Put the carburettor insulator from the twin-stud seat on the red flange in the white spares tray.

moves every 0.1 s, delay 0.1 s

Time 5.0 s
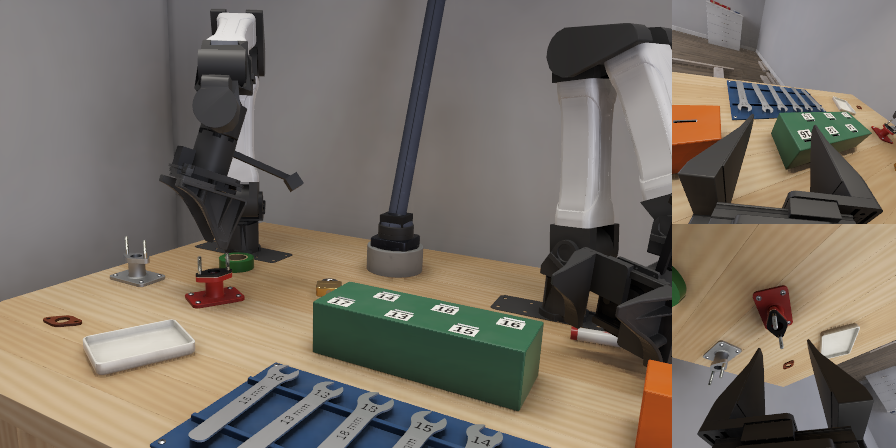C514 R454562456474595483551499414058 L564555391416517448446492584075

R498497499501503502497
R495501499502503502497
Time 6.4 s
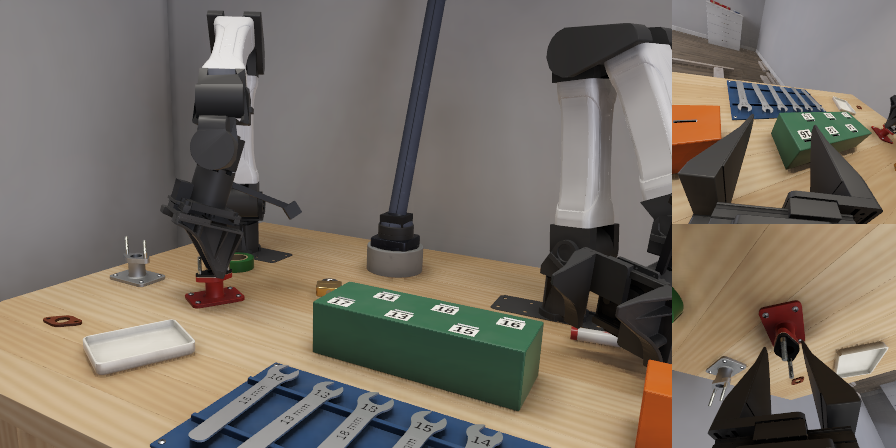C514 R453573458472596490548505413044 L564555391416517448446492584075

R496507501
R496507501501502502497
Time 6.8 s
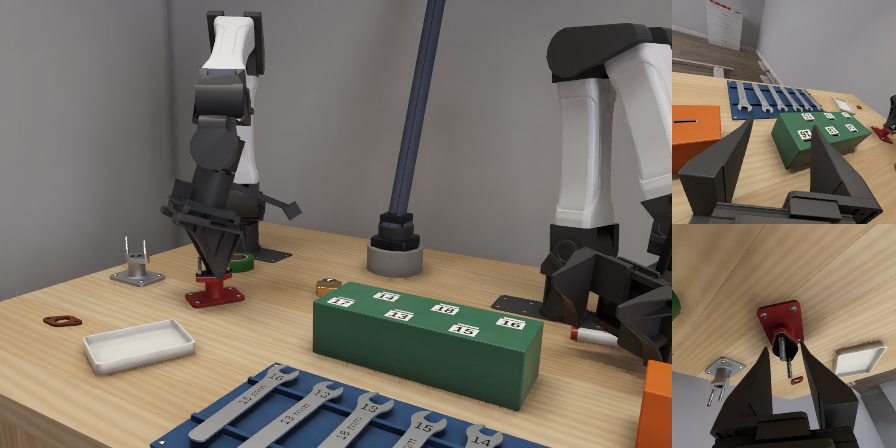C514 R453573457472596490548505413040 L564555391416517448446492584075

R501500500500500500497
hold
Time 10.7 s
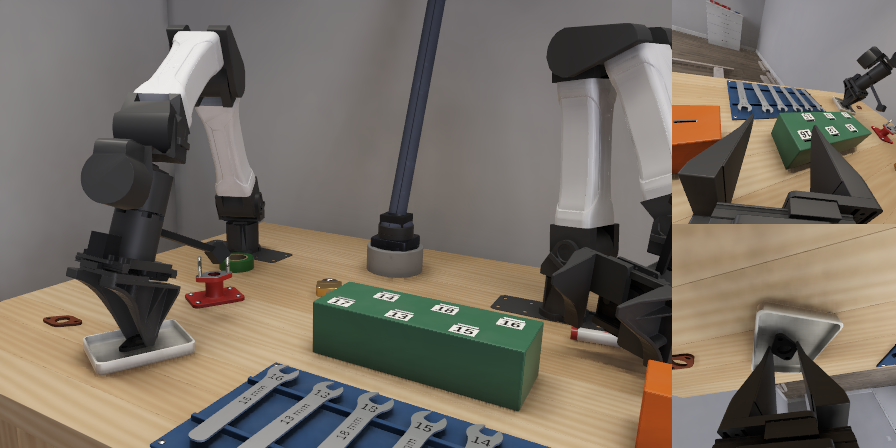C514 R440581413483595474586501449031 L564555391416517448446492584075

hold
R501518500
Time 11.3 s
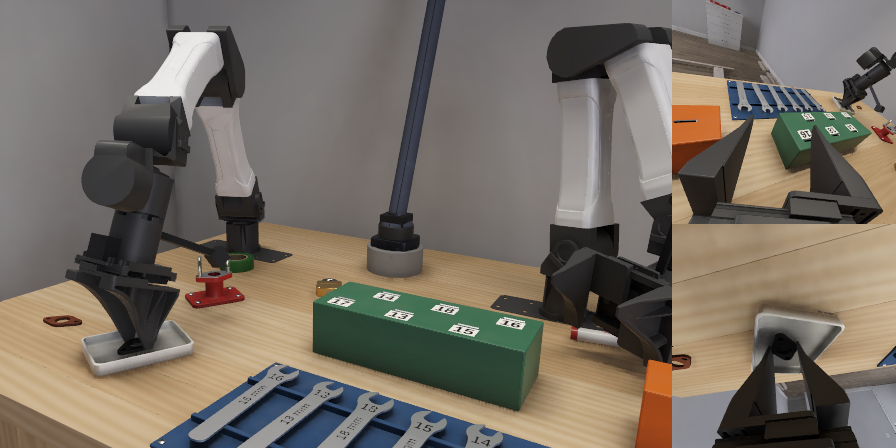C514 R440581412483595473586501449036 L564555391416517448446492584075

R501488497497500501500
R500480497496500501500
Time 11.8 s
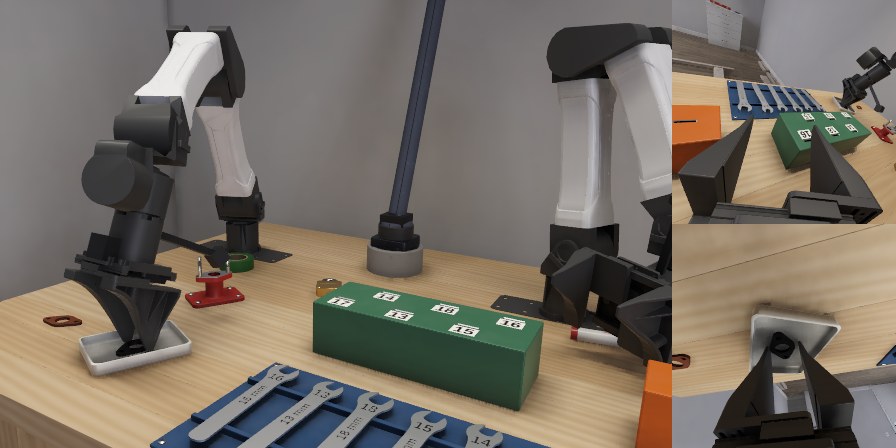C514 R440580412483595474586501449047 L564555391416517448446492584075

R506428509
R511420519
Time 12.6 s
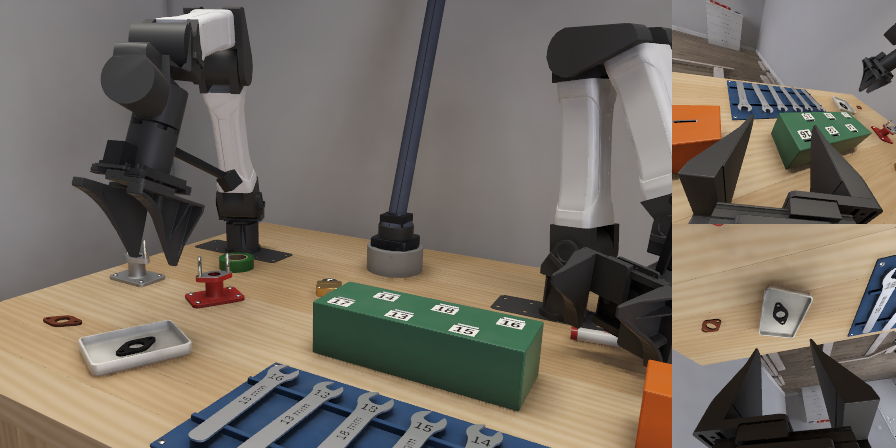C514 R443556418484595472586500450064 L564555391416517448446492584075

hold
hold
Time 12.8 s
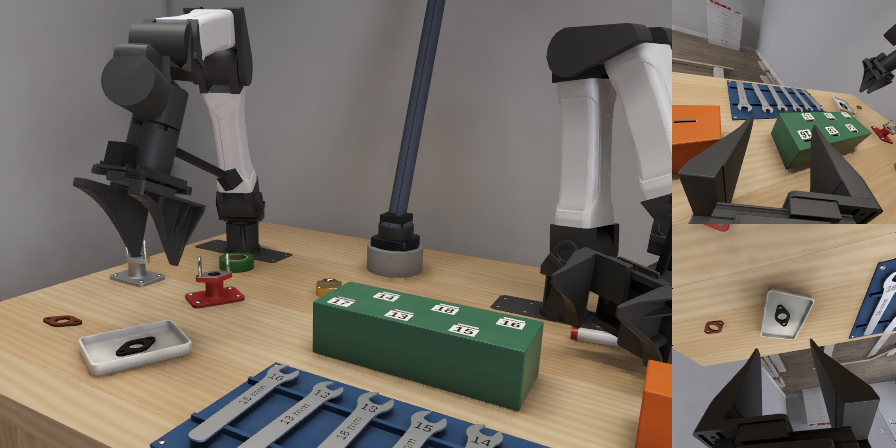C514 R443556419484595473586501450064 L564555391416517448446492584075

hold
hold
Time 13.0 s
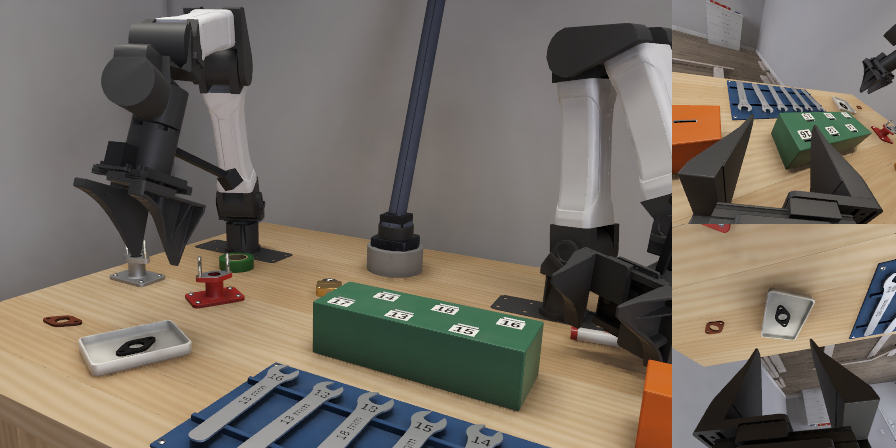C514 R443556419484595474586501450064 L564555391416517448446492584075

hold
hold
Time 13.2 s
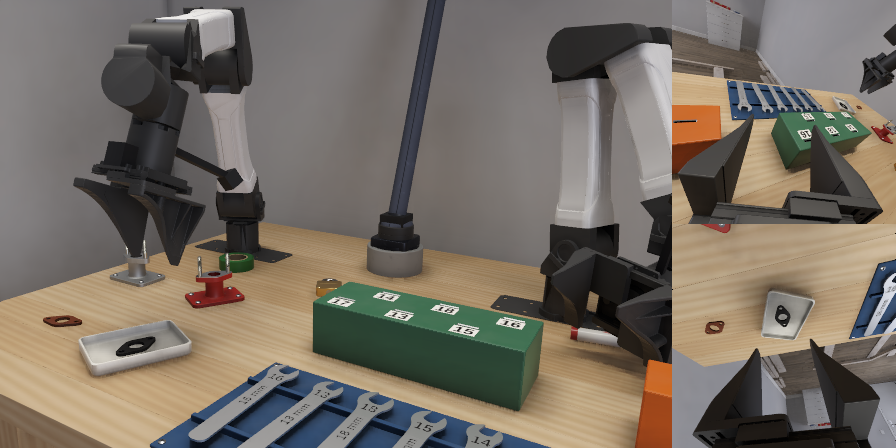C514 R443556419484595474586501450064 L564555391416517448446492584075

hold
hold
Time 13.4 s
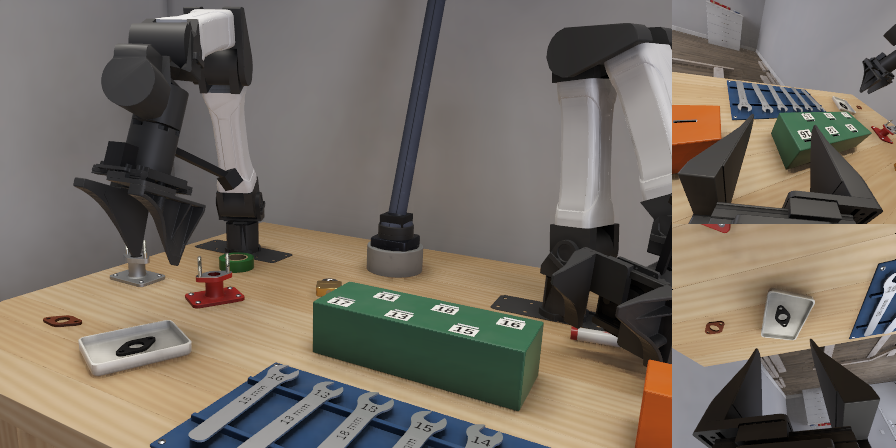C514 R443556419484595474586501450064 L564555391416517448446492584075

hold
hold
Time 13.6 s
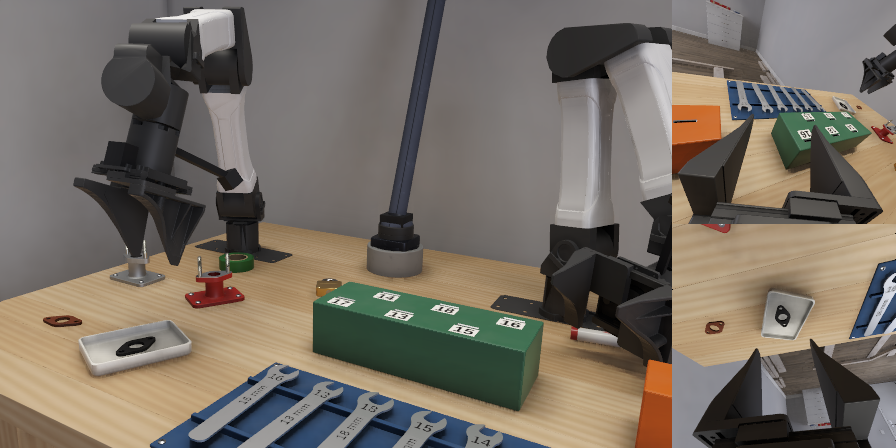C514 R443556419484595474586501450064 L564555391416517448446492584075

done
